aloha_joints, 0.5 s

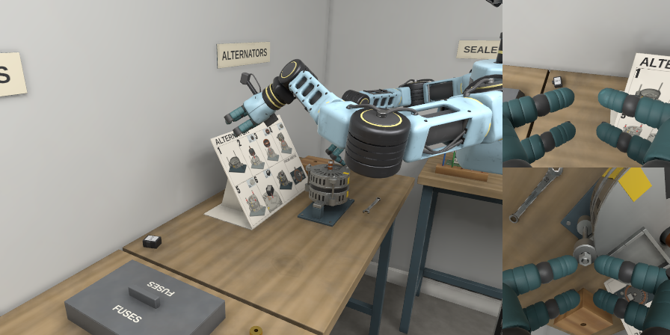R joints 72 36 -81 107 67 -95 24, 457 -118 141, 11 -10 -99, 70 71 0, 13, tips 19 -15 109, 19 14 109, -19 14 109, -19 -14 109. L joints 76 62 -65 108 -134 70 -36, 628 299 331, 79 9 -61, 12 -99 0, 18, tips 19 17 109, 19 -17 109, -19 -18 109, -19 17 108. Torso joints 787. Base. Camera 83 1064 565, 50 -79 -34, -84 -54 0
[1.318, 1.079, -1.142, 1.890, -2.342, 1.222, -0.630, 0.17, 0.019, 0.017, 0.109, 0.019, -0.017, 0.109, -0.019, -0.018, 0.109, -0.019, 0.017, 0.108, 1.254, 0.621, -1.417, 1.860, 1.178, -1.664, 0.416, 0.11, 0.019, -0.015, 0.109, 0.019, 0.014, 0.109, -0.019, 0.014, 0.109, -0.019, -0.014, 0.109, 0.787, 0.000, 0.000, 0.000]

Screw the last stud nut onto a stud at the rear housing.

[1.320, 1.079, -1.141, 1.890, -2.340, 1.224, -0.631, 0.16, 0.019, 0.017, 0.109, 0.019, -0.018, 0.108, -0.019, -0.018, 0.109, -0.019, 0.017, 0.109, 1.321, 0.697, -1.493, 1.915, 1.250, -1.417, -0.887, 0.12, 0.019, -0.014, 0.109, 0.019, 0.015, 0.109, -0.019, 0.014, 0.109, -0.019, -0.013, 0.108, 0.786, 0.000, 0.000, 0.000]
